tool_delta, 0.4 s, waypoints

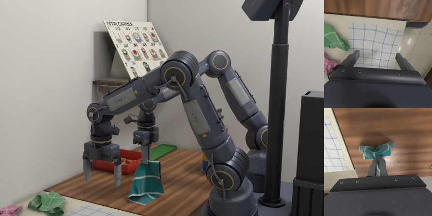R -56 483 1511, 1 100 0, 49 0 87, 9. L -191 478 1287, 0 100 0, 87 0 -48, 108. Base. Camera 625, 0 18 98, 100 -1 0

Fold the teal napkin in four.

R526499508500500500496 L500500500 B500500500
